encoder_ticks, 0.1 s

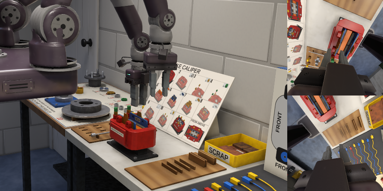R joints 1 14 32 107 0 26 -70, 393 -193 256, 1 0 -100, 94 -34 1, 28. L joints -25 44 22 86 0 28 -57, 449 8 166, 0 0 -100, -99 -14 0, 28. Torso joints 850. Base. Camera -314 -1185 557, 53 81 -25, 84 -54 4
2054,2206,2414,3267,2045,2347,1249,28,1765,2548,2302,3024,2050,2364,1395,28,850,0,0,2048

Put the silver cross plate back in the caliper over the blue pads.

2054,2205,2414,3267,2045,2347,1249,28,1801,2537,2302,3030,2050,2368,1462,28,850,0,0,2048
